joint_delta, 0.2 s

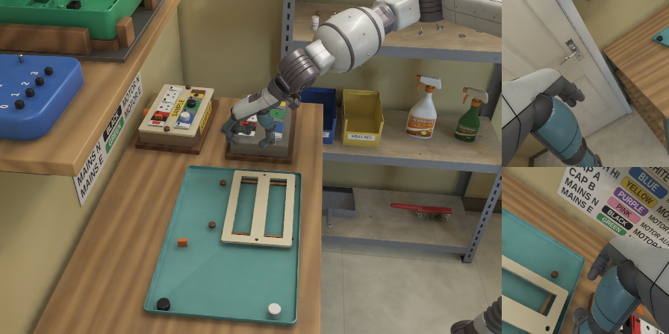R joints 84 62 -91 103 46 -50 57, 723 -333 111, 3 0 -100, 100 2 3, 33, tips 23 20 142, 24 93 139, 9 54 92. L joints -3 54 42 123 64 -91 6, 459 576 290, 0 0 -100, -100 0 0, 119, tips 21 14 152, 30 -130 154, 6 -130 154. Torso joints 552. Base. Camera 580 802 953, 9 -77 -63, -99 -12 1

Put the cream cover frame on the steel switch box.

R488472501547445453575494t501505491i500498496m499500500 L500500501500500500500500 B500500500
